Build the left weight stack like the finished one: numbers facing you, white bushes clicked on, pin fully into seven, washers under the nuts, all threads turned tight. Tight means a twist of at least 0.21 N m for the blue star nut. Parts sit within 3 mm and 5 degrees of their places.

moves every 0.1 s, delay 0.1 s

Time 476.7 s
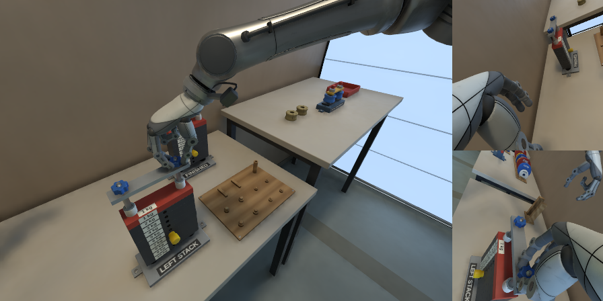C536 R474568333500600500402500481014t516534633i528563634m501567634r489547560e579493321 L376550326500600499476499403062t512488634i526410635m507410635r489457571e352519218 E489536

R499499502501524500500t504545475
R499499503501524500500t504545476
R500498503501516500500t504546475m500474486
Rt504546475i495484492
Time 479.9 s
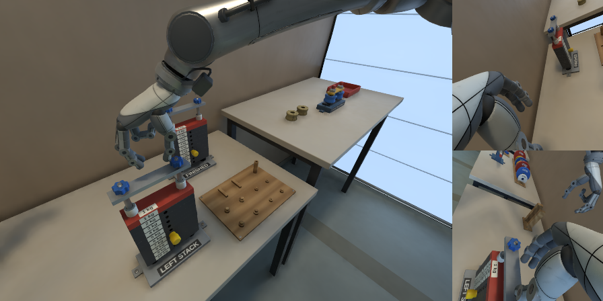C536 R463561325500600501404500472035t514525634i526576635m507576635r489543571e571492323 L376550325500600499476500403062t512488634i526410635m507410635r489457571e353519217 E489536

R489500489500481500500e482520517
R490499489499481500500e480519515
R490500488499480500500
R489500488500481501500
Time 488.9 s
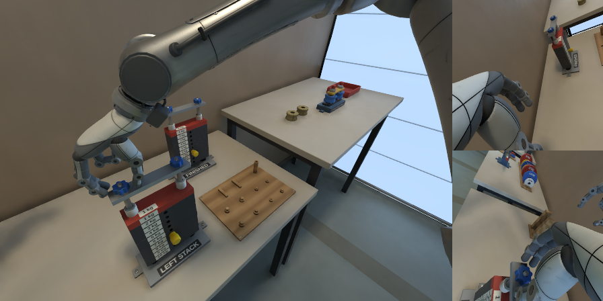C536 R451566314500600500403500474041t514522634i525579635m506579635r489544571e557485318 L376550325501600499476499403062t512488634i526410635m507410635r489457571e353519217 E489536

R517484505500504500500
R529487510500508500500
R540490514500512500500
R546490516500515500500e539485478
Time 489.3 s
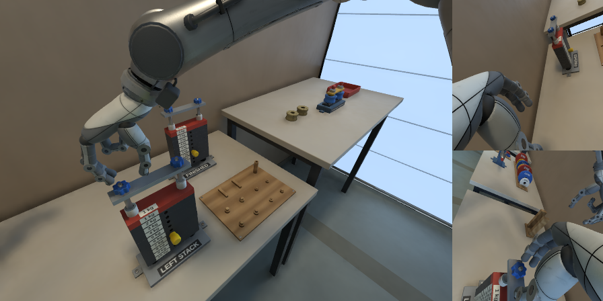C536 R457561316500600500402500480041t514522634i525579635m506579635r489544571e565483316 L376550325501600499476500403062t512488634i526410635m507410635r489457571e353519217 E489536

R547491517501517500500e538483472
R544492515501519500500e534484470
R542493514500519499500e530487470
R540493515500519499500e525487470
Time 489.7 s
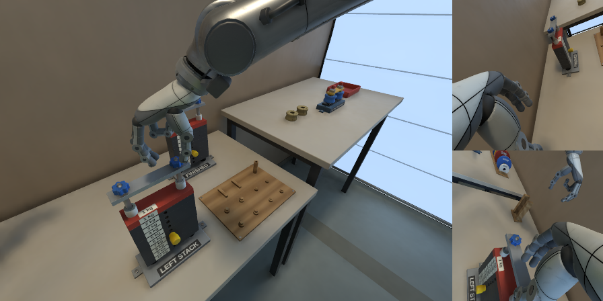C536 R478557324499600500400499507041t514522634i525579635m506579635r489544571e584475302 L376550325501600499476500403062t512488634i526410635m507410635r489457571e353519217 E489536

R540493515500519499500e522488470
R539493514500519499500
R538493513501519499500e522495475
R538494514501519499500e527504482
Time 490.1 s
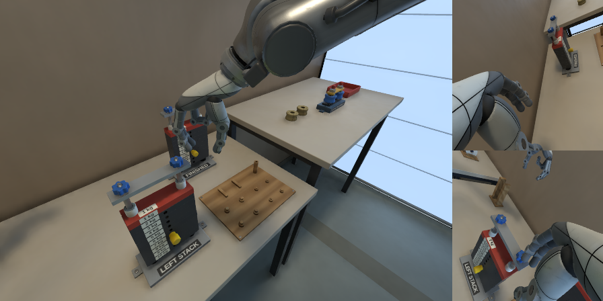C536 R494555330500600499406500534041t514522634i525579635m506579635r489544571e595472290 L376550325501600499476499403062t512488634i526410635m507410635r489457571e353519217 E489536

R539494514501519499500e532512489
R541494515500519499500e536519494
R542494515500519499500e538524496
R544494516500518499500e539531498
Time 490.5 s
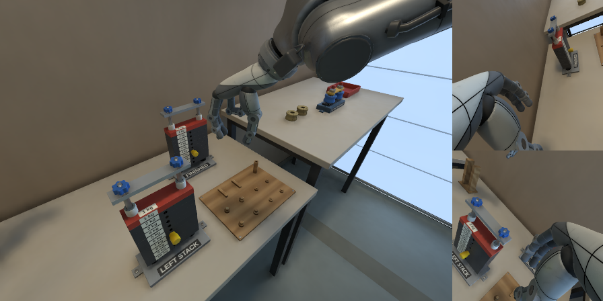C536 R507552336500600500417500555041t514522634i525579635m506579635r489544571e606477286 L376550326501600499476500403062t512488634i526410635m507410635r489457571e353519218 E489536

R546494517501518499500e539536499
R546495517501517499500e535534496
R543496516500514499500e527525492
R534498512500510499500e517516493
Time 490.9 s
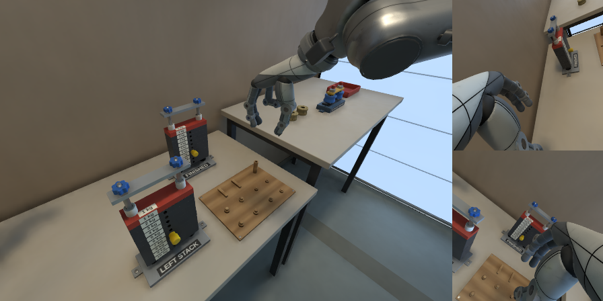C536 R525550343500600500433500574041t514522634i525579635m506579635r489544571e622491285 L376550326501600499476500403062t512488634i526410635m507410635r489457571e352519217 E489536

R523500508500506499500e510509495
R511501504
R504500501
hold
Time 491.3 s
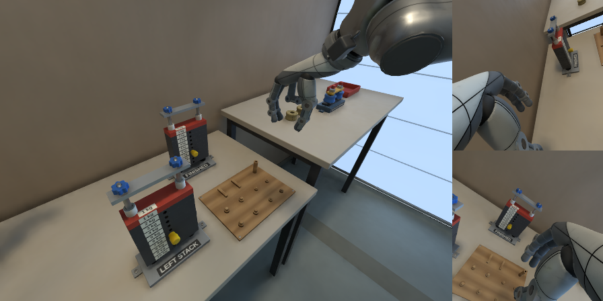C536 R536550347500600499441501581041t514522634i525579635m506579635r489544571e628496282 L376550326501600499476499403062t512488634i526410635m507410635r489457571e352519218 E489536

hold
hold
hold
hold
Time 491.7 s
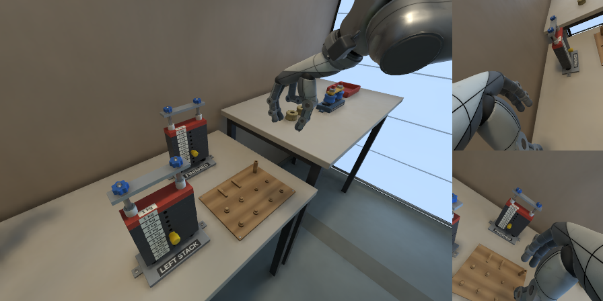C536 R536550347501600499441501581041t514522634i525579635m506579635r489544571e628496282 L376550326501600499476499403062t512488634i526410635m507410635r489457571e352519217 E489536

hold
hold
hold
hold
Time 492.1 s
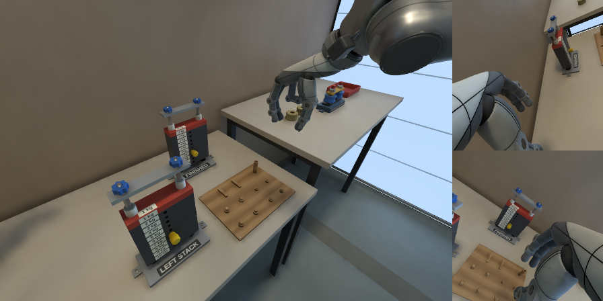C536 R536550347501600499441501581041t514522634i525579635m506579635r489544571e628496282 L376550326501600499476499403062t512488634i526410635m507410635r489457571e352519217 E489536

done
